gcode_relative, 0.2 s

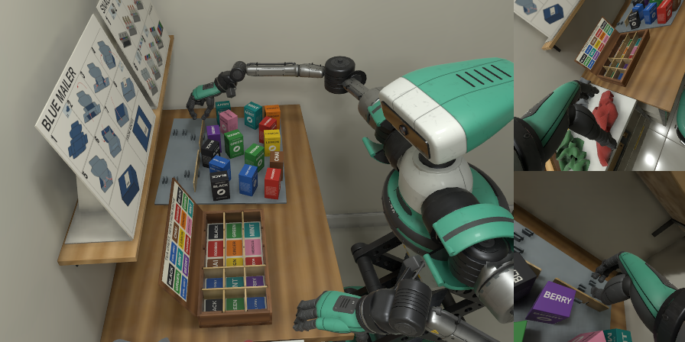R 595 -618 115, 23 -2 -97, 97 -13 23, 15, tips 15 32 125, 24 62 125, 7 62 126, -10 40 66, -21 39 59. L 375 299 248, 0 -1 -100, -77 64 -1, 96, tips 15 12 123, 21 -106 124, 4 -106 125, -13 -107 122, -28 -104 102. Base. Camera 571 683 1026, -10 -73 -68, -99 14 -1

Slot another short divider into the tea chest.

T1 G91 G1 X-0.5 Y-1.5 Z-1.6 A0.0 B0.0 C0.0 S15.0
